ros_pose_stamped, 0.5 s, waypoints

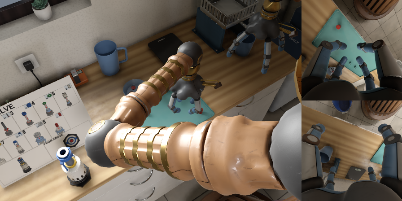R 424 -423 216, 0 0 -100, 64 77 0, 195, tips 0 -110 179, 109 0 179, 0 109 179, -109 0 179. L 499 -63 133, -1 1 -100, -98 20 1, 52, tips 0 36 179, 35 0 179, 0 -36 179, -36 0 179. Camera 131 458 1050, 43 -39 -81, -72 -69 -5
right_pose: {position: {x: 0.4245, y: -0.4226, z: 0.2162}, orientation: {x: -0.341, y: -0.940, z: -0.002, w: 0.001}}
right_gripper: {position: 0.1954}
right_thumb: {thumb_x: 0.0000, thumb_y: -0.1096, thumb_z: 0.1789}
right_index: {index_x: 0.1094, index_y: 0.0000, index_z: 0.1790}
right_middle: {middle_x: 0.0000, middle_y: 0.1094, middle_z: 0.1790}
right_ring: {ring_x: -0.1094, ring_y: 0.0000, ring_z: 0.1790}
left_pose: {position: {x: 0.4995, y: -0.0626, z: 0.1326}, orientation: {x: 0.631, y: -0.776, z: -0.004, w: 0.000}}
left_gripper: {position: 0.0519}
left_thumb: {thumb_x: 0.0000, thumb_y: 0.0356, thumb_z: 0.1785}
left_index: {index_x: 0.0354, index_y: -0.0001, index_z: 0.1791}
left_middle: {middle_x: -0.0002, middle_y: -0.0359, middle_z: 0.1787}
left_ring: {ring_x: -0.0358, ring_y: 0.0000, ring_z: 0.1789}

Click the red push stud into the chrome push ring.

right_pose: {position: {x: 0.4244, y: -0.4225, z: 0.2163}, orientation: {x: -0.341, y: -0.940, z: -0.002, w: 0.001}}
left_pose: {position: {x: 0.4740, y: -0.1448, z: 0.0955}, orientation: {x: 0.631, y: -0.776, z: 0.001, w: 0.001}}
left_gripper: {position: 0.0518}
left_thumb: {thumb_x: 0.0000, thumb_y: 0.0357, thumb_z: 0.1785}
left_index: {index_x: 0.0361, index_y: -0.0001, index_z: 0.1787}
left_middle: {middle_x: -0.0002, middle_y: -0.0355, middle_z: 0.1793}
left_ring: {ring_x: -0.0359, ring_y: 0.0000, ring_z: 0.1788}
